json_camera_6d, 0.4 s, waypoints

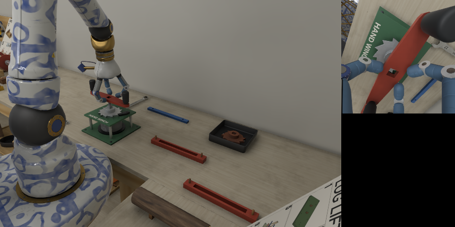R -218 -58 943, 1 85 52, 57 -43 70, 38, tips 0 -35 134, 20 13 132, -19 13 132. Base. Camera 517, 3 -89 -46
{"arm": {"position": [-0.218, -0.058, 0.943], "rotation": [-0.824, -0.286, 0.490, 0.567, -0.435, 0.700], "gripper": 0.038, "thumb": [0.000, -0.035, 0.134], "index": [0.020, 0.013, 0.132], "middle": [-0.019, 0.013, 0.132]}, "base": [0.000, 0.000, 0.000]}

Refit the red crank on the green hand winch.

{"arm": {"position": [-0.217, -0.058, 0.945], "rotation": [-0.829, -0.276, 0.486, 0.558, -0.441, 0.703], "gripper": 0.023, "thumb": [0.000, -0.017, 0.125], "index": [0.014, -0.001, 0.124], "middle": [-0.012, -0.002, 0.122]}, "base": [0.000, 0.000, 0.000]}
